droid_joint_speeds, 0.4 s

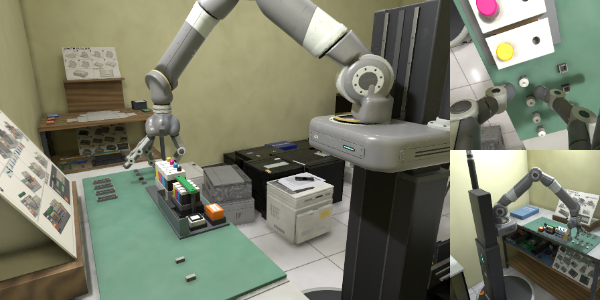R joints 32 43 -9 94 -1 48 -48, 532 -371 65, 5 -1 -100, 98 -21 5, 26, tips 0 -26 176, 30 119 162, 0 23 178, -30 125 157. Torso joints 777. Camera 650 628 394, -31 -91 -28, -94 33 -3

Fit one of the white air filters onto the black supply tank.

[0.00, 0.02, 0.00, 0.00, 0.01, -0.02, 0.00, 0.83, 0.000, 0.000, 0.000, 0.000, 0.006, -0.005, 0.000, 0.000, 0.000, 0.000, 0.000, 0.000, 0.000]
